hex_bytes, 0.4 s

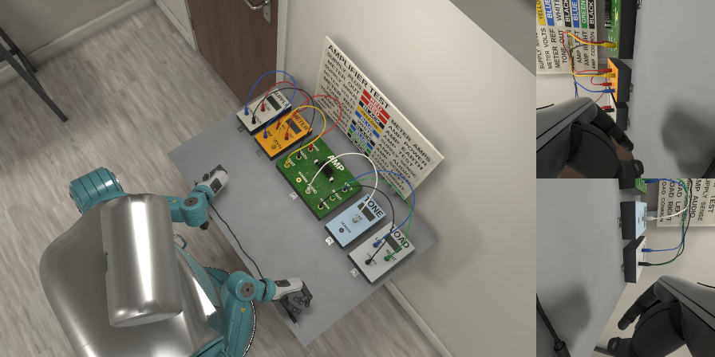R 98 1281 99, 45 68 -57, 81 -4 59, 6, tips 15 32 124, 15 62 125, 6 44 74. L -186 1283 516, -36 70 61, -83 6 -56, 6, tips 15 -32 124, 15 -62 125, 7 -43 74. Base. Camera 1348, 0 93 36, 100 0 0

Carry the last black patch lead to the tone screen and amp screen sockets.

9526508BB83C5C8797F1380080080080080080080080080094DA5F8A073F588841EE6800800800800800800800800800800800800
